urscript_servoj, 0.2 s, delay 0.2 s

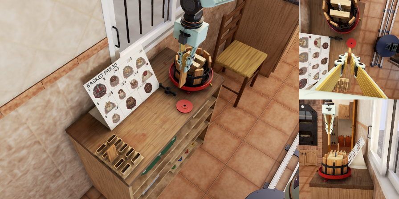R joints -3 31 94 1 55 92, 819 42 1204, 0 2 -100, -100 0 0, 11. Torso joints 216. Camera 375 819 2051, 41 -47 -78, -77 -64 -1
servoj([-0.0454, 0.5488, 1.6336, 0.0206, 0.9541, 1.6014])
rq_move(240)
set_torso([0.216])

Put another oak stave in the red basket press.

servoj([0.0778, 0.5349, 1.6133, 0.0044, 0.9919, 1.4877])
rq_move(255)
